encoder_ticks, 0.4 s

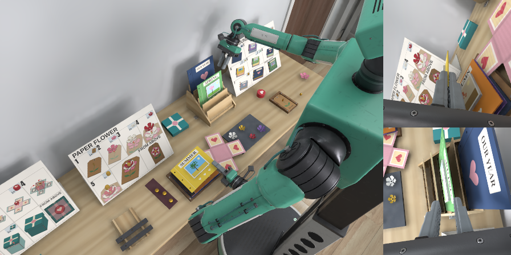R joints 37 41 -33 73 -101 83 -68, 652 -346 1057, 5 50 -87, 98 -18 -5, 21. L joints 27 25 -113 86 111 89 47, 395 80 897, 99 -17 -4, -7 -19 -98, 1. Torso joints 911. Base. Camera 112 671 2068, 34 -48 -81, -80 -60 1
2474,2517,1676,2878,898,2997,1269,21,2354,2332,763,3023,3316,3061,2585,1,911,0,0,2048

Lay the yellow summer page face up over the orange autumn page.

2476,2506,1670,2857,892,2983,1254,21,2354,2332,763,3023,3315,3062,2584,0,911,0,0,2048
